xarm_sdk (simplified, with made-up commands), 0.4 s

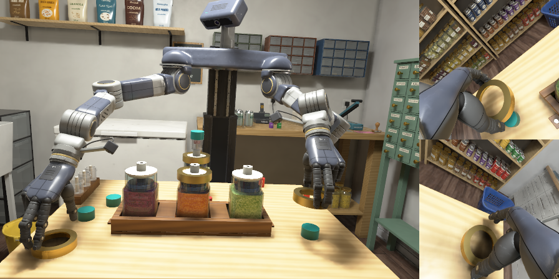R 700 -418 865, 0 0 -100, 97 -26 0, 96, tips 15 -12 123, 24 106 124, 6 107 125, -10 40 66, -21 39 59. L 655 159 941, 1 0 -100, -100 7 -1, 81, tips 15 1 125, 24 -96 126, 6 -96 125, -10 -43 56, -22 -42 51. Base. Camera 1277 -132 1187, -98 6 -19, 5 100 5
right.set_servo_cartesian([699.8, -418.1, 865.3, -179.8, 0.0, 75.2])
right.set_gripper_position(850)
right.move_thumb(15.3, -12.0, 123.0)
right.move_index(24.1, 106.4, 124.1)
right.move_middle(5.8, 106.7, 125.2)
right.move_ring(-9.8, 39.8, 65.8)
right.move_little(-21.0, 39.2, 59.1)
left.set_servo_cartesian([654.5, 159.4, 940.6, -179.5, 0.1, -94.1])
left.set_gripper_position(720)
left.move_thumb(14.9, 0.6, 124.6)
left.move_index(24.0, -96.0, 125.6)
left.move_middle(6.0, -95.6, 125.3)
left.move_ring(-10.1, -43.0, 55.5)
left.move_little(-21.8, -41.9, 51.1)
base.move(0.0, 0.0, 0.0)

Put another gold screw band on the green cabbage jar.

right.set_servo_cartesian([700.0, -418.0, 865.3, -179.8, 0.0, 75.2])
right.move_thumb(15.3, -12.1, 123.4)
right.move_index(24.1, 106.4, 124.2)
right.move_middle(5.7, 106.9, 125.1)
right.move_ring(-9.9, 39.8, 66.0)
right.move_little(-21.4, 38.8, 58.7)
left.set_servo_cartesian([619.0, 85.6, 1003.4, -179.8, 0.2, -84.2])
left.set_gripper_position(588)
left.move_thumb(16.1, -32.9, 122.8)
left.move_index(23.0, -78.2, 126.5)
left.move_middle(6.0, -77.7, 124.1)
left.move_ring(-10.2, -43.3, 55.3)
left.move_little(-21.4, -41.8, 51.2)
base.move(-0.1, 0.0, 0.0)
